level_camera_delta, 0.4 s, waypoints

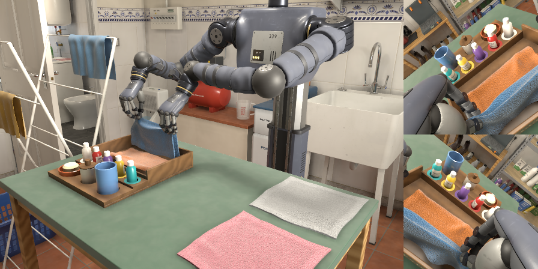R -248 348 1273, 14 99 1, -55 9 -83, 0, tips 16 34 123, 21 47 125, 4 49 123, -12 47 121, -28 49 109. L -118 366 1160, -1 99 14, 74 -8 67, 3, tips 17 -33 125, 21 -50 126, 8 -51 126, -13 -47 122, -28 -49 110. Base. Camera 507, 0 32 95, 100 1 0

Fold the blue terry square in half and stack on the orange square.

R496516494503500497500t504532484i497480489m501495498r500500500l500500500 L496517496503500497498t504461481i497524488m496513493r500499500l500500500 B500500500
